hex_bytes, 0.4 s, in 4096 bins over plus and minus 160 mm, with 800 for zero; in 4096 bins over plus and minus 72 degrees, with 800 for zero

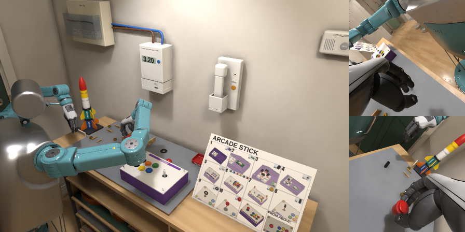R -250 716 1146, 0 100 1, -83 0 56, 27, tips 15 26 124, 24 68 125, 7 66 125. L -567 699 1194, 0 100 0, -69 0 73, 15, tips 15 -32 124, 24 -62 125, 6 -61 125. Base. Camera 842, 0 46 89, 100 1 0

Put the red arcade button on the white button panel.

ADB4787C580080562AE01800800800800800800800800800800800800800800800D8F800800800800800800800800800800800800
